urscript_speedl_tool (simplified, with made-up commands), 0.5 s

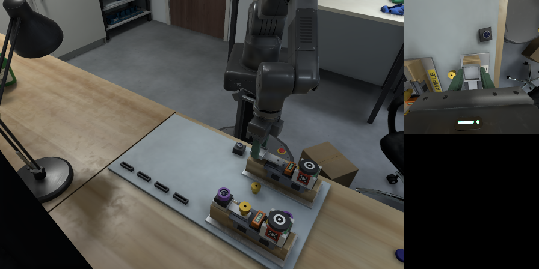R 168 573 592, 0 100 0, 56 0 83, 38. Base. Camera 1425, 1 66 75, 100 -2 0

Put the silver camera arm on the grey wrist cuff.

speedl(in_tool([-0.001, 0.000, 0.006, 0.00, 0.00, 0.00]), a=5)
rq_move(189)
set_base([0.000, 0.000, 0.000])
